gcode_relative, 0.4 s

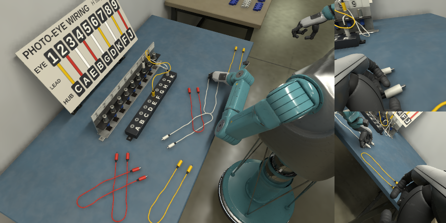R 387 -321 192, 0 0 -100, 70 72 0, 14, tips 17 26 106, 17 67 108, 6 44 74. L 507 50 -3, 41 -41 -82, -70 -71 0, 14, tips 18 -27 106, 17 -68 107, 6 -44 74. Base. Camera -135 737 909, 52 -29 -80, -50 -87 0

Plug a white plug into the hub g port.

T1 G91 G1 X0.0 Y0.0 Z0.0 A0.0 B0.0 C0.0 S14.0
T2 G91 G1 X0.0 Y0.0 Z0.0 A0.0 B0.0 C0.0 S6.8
T2 M100 (thumb) -0.2 -4.5 0.0
T2 M100 (index) 1.1 6.1 -0.1
